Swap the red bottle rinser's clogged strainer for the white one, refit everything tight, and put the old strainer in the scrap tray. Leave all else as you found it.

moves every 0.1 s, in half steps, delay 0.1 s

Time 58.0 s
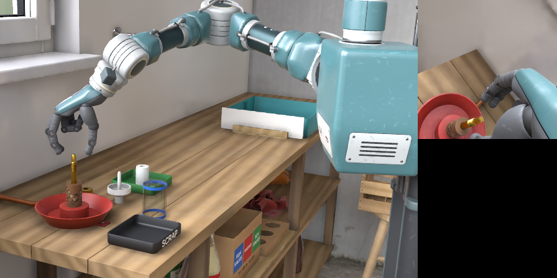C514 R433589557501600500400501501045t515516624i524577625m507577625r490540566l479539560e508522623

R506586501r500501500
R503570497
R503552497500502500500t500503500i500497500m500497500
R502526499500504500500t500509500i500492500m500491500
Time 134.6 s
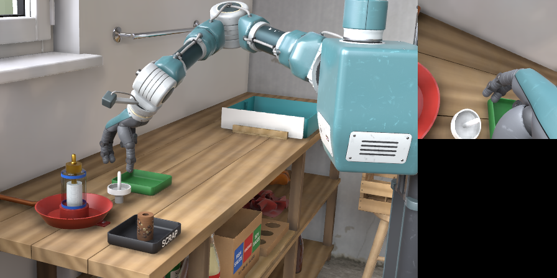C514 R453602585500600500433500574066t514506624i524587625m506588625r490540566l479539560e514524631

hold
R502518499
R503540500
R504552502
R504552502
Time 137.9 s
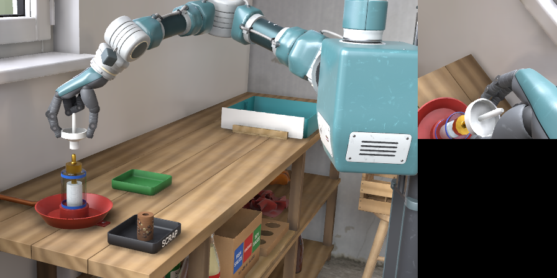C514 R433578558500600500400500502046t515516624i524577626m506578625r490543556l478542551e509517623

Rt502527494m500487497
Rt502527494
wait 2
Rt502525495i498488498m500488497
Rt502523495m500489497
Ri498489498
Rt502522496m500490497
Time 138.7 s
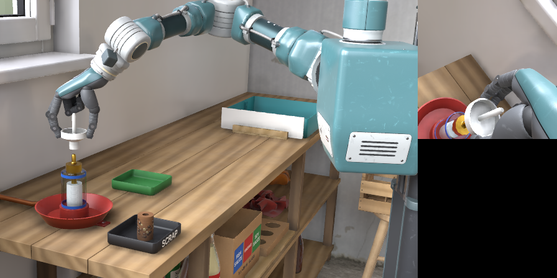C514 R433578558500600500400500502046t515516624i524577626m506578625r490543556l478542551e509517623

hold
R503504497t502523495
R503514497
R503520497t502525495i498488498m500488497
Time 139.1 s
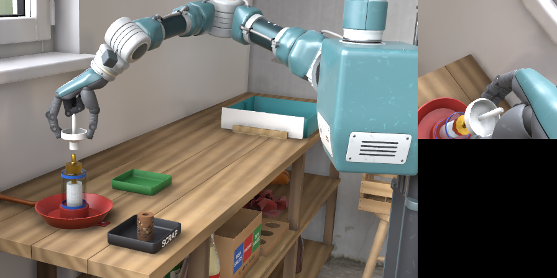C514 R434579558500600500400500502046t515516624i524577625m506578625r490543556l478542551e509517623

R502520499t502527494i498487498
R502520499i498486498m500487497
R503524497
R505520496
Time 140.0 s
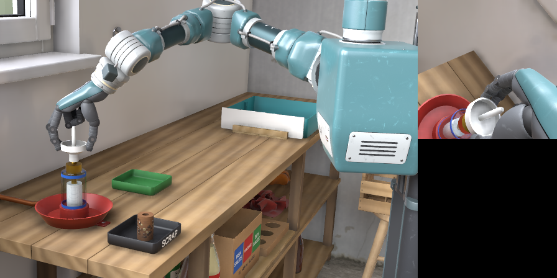C514 R433585558499600500400499502046t515517624i524578626m506578626r490543556l478542551e508520624

Rt500499500i499500500m500499500
Ri500501500m500501500
Rt500498500i500501500m500501500
Rt500498500i500501500m500501500
Rt500497500i500502500m500502500
Rt500493500i499506500m500506500r500498504l500499503
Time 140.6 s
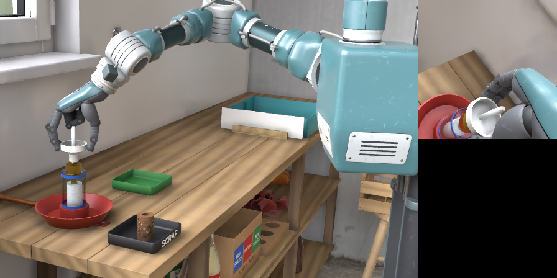C514 R434585558499600500400499502051t515515624i524581626m506581626r490543556l478542551e508520624

Rt500495500i499506500m501506500r500499503
Ri499503500m501503500r500498507l501498506
Ri500499500m500499500r500500504l500499503
R500492497r500500504l500500503
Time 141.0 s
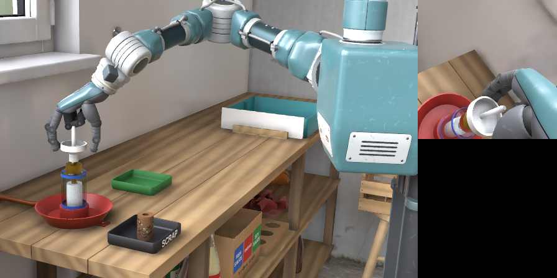C514 R434586558500600500400500502063t515509624i523586626m506587626r490542560l478541554e508520624

R500480497r500500502l500500502
R500472497r500500502e503484497
R500470497r500500502
R502478496r500500502l501500501
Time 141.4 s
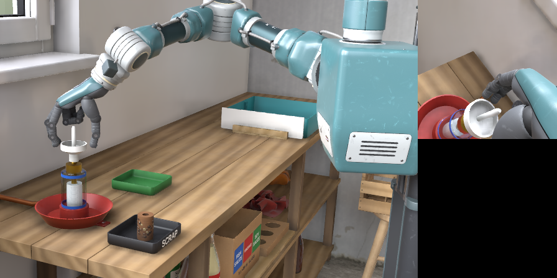C514 R434583558500600500400500502061t515509624i524585626m506585626r490541564l478540558e509519623

R502490496r500499501
Rr500499501
Rl500499501
Rt500506500i500495500m500494500
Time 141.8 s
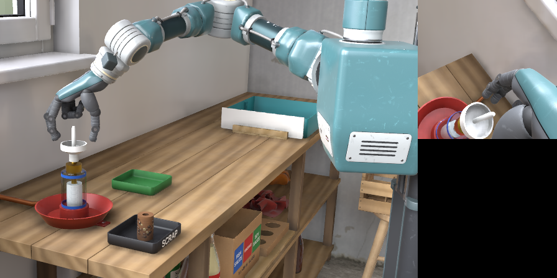C514 R433580558500600500400500502061t515509624i524585626m506585626r490540566l479540559e509517623

Rt500511500i500490500m500489500
Rt500512500i500489500m500488500
Rt500511500i500488500m500487500
Rt500510500i500487500m500487500
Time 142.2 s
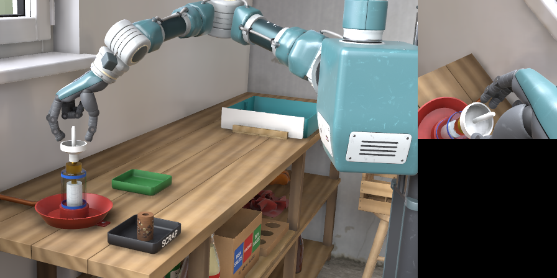C514 R433580558500600500400500502040t515519624i524575626m506574626r490540566l478539560e509517623

Rt500510500i500487500m500488500
Rt500510500i500493500m500494500
Rt501505499i500495499m500496499
Rt502521493i498488496m500488495r500500498l501500498
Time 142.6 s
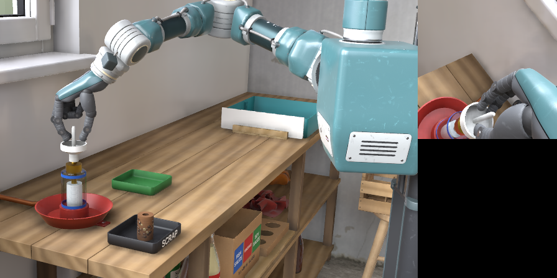C514 R433580558500600500400500502016t515531625i524562626m506562626r490540566l478539560e509517623

R502498499t500502500i500499500m500499500r499500500l501500500
R502506499t501512496i499494498m500495497r500500499l500500499
R502518499t499493503i501506502m500505502r500500501l500500501
R502530499i501504501
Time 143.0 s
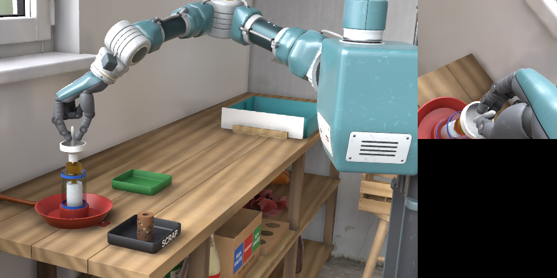C514 R433581558500600500400500502001t516540622i523556624m506556623r490540565l479539559e509517623

R502536499t499491502m500505502
R503536497t500496501m500502501
R504540499
R503548500
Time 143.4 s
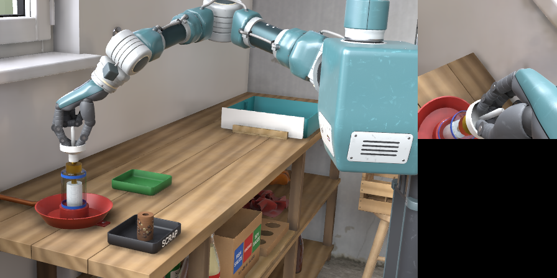C514 R433584557498600500400498501007t515536623i524559625m506558624r490540566l479539559e508520623

R501554502t499495501m501505502
R501546502t499494501
R501528502t499493502e499500498
R501510502i500502500m501506503
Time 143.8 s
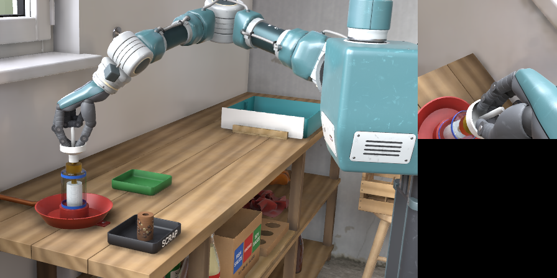C514 R433585557497600500400497502007t516536623i524559625m506558624r490540566l479539559e508521623

R503490500t499492503
R503480500t498492502i500503501m500508504
hold
Rm500505502
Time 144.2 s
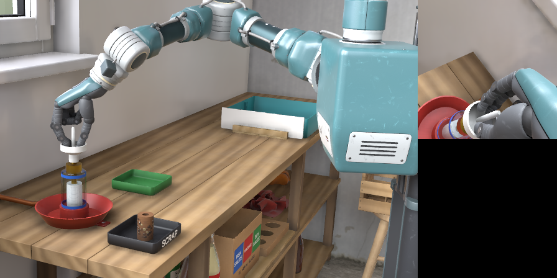C514 R433583558500600500400500502015t515531625i524560625m507562626r490540566l479539559e508519623

Ri500499500m500503501
Rt500498500
R503498497m500501500
Rt500503500i500496500m500495499
R503498497t501506500i500494500m500492499
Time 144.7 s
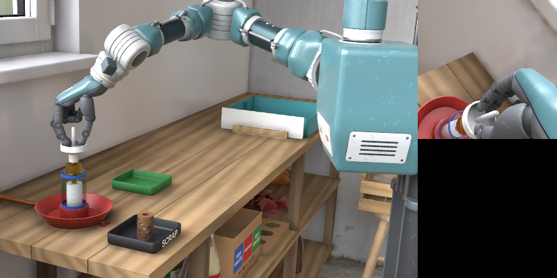C514 R433582558500600500400500502016t514531625i524560626m507564627r490540566l479539559e508518623

Rt501507500i500494500m500492499
Rt500507500i500493500m500493499
R502498499t500506499m500498499
R502494499t500504499i500497499m500497499
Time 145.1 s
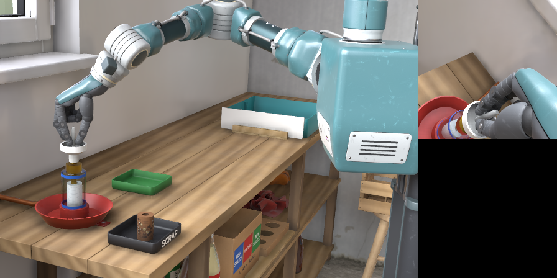C514 R433582558500600500400500502001t515538625i524553626m507556626r490540566l479539559e509518623

R503488497t500505498i499497498m499496498r500500499l500500499
R502484496i499499499r500500497l500500498
R502484499t500506498i500499500m499494498l501500497
R502488499i501501500m500494498r500500497
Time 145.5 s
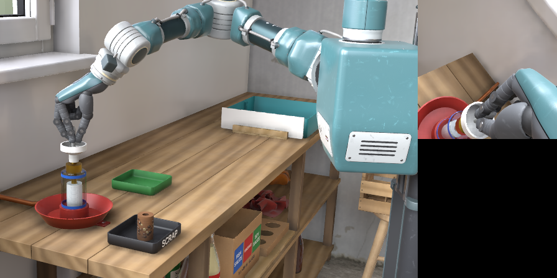C514 R433581557500600500400500502000t515539624i523548625m506555626r490540564l478539558e509518623

Rr500501498l501501498
hold
hold
R503496497500498500500t500503499m500498499
R503492497500494500500t500501500m500501500r500499500l500499501
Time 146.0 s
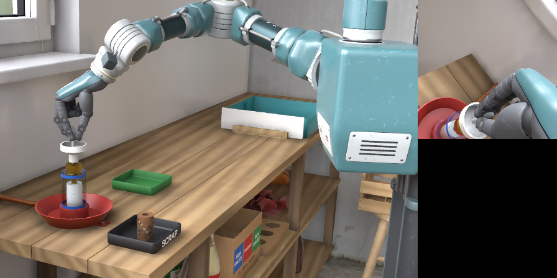C514 R433580558500600500400500502000t516539625i524550625m506554626r490541562l479540556e509517623

R503470497t500499500i500501500
R503446497t500498500i500501500m500501500e509476498
R505426496t500497500i500502500m500502500
R510420497t500497500i500503500m500503500
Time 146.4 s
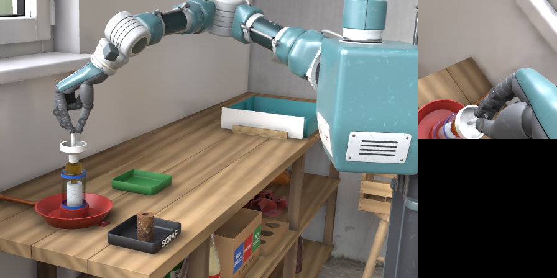C514 R433574558500600500400500499000t516538625i524550625m506556627r490540562l479539556e510515624

R528424500t500492500i500511500m500508499r500500502l500500501
R548436502t500488500i500516501m500511499l500500502
R567452503t500484500i500519501m500515499r500500502e540480524
R575468501t500482500i500519500m500516499r500500502l500500502e541486526
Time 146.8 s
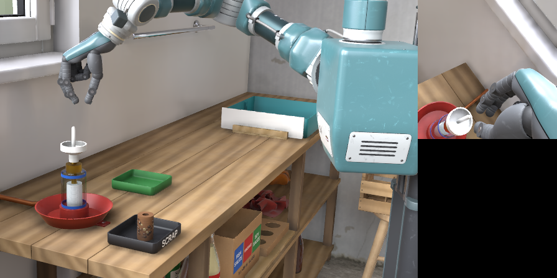C514 R439559558500600500400500499016t515531625i524560625m506563626r490540564l479539557e515510625

R568480499t500482500i500518500m500516500e536494525
R551488500499500498500t500489500m500511500e526500520
R527494499i500506500
R512498498
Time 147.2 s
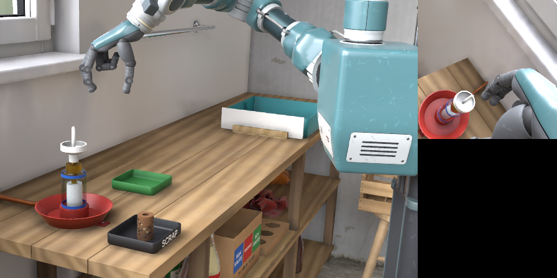C514 R452554559499600500400499499057t515510625i524582626m507582626r490540565l478539559e522507630

hold
hold
hold
hold
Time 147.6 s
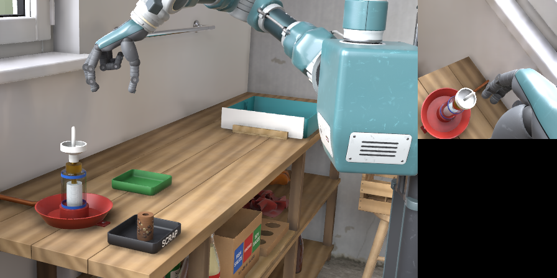C514 R453554559500600500400500499060t515509625i524584626m507584626r490540565l478539559e523507631

hold
hold
hold
hold
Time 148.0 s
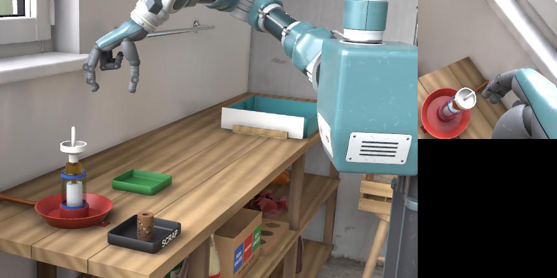C514 R453554559500600500400500499060t515509625i524584626m507584626r490540565l478539559e523507631

done
